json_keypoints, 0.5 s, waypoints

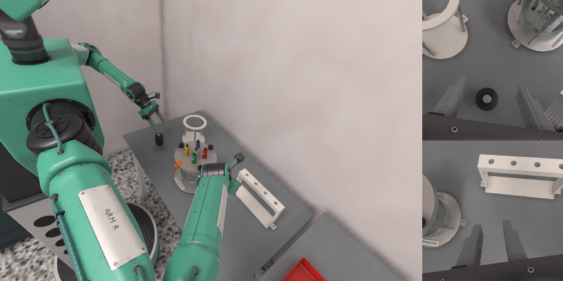R 491 -366 273, 54 20 -82, 36 -93 0, 28. L 438 180 187, 37 -44 -82, -76 -65 0, 68. Base. Camera 132 -666 895, 47 57 -67, 83 -54 12
{"right": {"points": [427.0, -390.2, 371.4, 483.0, -343.5, 273.1, 500.0, -388.0, 273.2]}, "left": {"points": [394.5, 232.4, 285.2, 404.8, 151.3, 186.9, 472.0, 208.4, 186.5]}, "base": [0.0, 0.0, 0.000]}

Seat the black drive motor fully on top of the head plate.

{"right": {"points": [435.1, -437.7, 372.5, 483.4, -383.6, 273.9, 506.7, -425.2, 274.0]}, "left": {"points": [385.1, 226.9, 234.7, 407.7, 147.9, 136.8, 465.8, 214.2, 136.4]}}
